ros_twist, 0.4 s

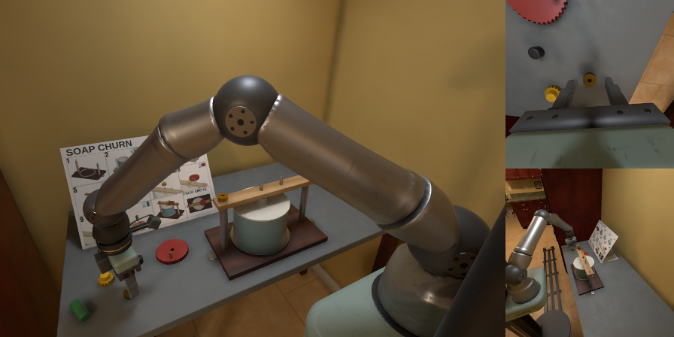R 421 487 843, 0 -1 -100, -97 -26 0, 54. Camera -114 441 1401, 78 -41 -47, -46 -89 1

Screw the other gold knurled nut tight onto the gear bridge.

twist: {linear: {x: -0.001, y: 0.004, z: -0.009}, angular: {x: 0.00, y: 0.00, z: 0.00}}
gripper: {position: 0.054}
